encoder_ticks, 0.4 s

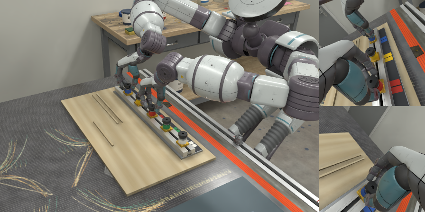R joints 159 40 -118 118 81 -102 133, 692 -204 92, 1 -4 -100, 46 -89 4, 31, tips 21 32 153, 34 84 155, 8 83 154. L joints 140 44 -97 108 111 -52 -18, 692 14 91, 0 -3 -100, -21 98 -3, 32, tips 20 -31 153, 34 -84 155, 9 -83 154. Torso joints 268. Base. Camera 1296 1041 806, -45 -73 -52, -85 52 1
3858,2500,708,3393,2974,892,3561,31,21,32,153,34,84,155,8,83,154,3646,2546,943,3280,3313,1454,1847,32,20,-31,153,34,-84,155,9,-83,154,268,0,0,2048

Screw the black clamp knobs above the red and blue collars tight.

3823,2660,770,3494,2791,1107,3121,38,21,29,153,34,87,155,9,87,154,3717,2556,873,3388,3002,1483,2407,38,21,-29,153,34,-87,154,9,-86,154,269,0,0,2048
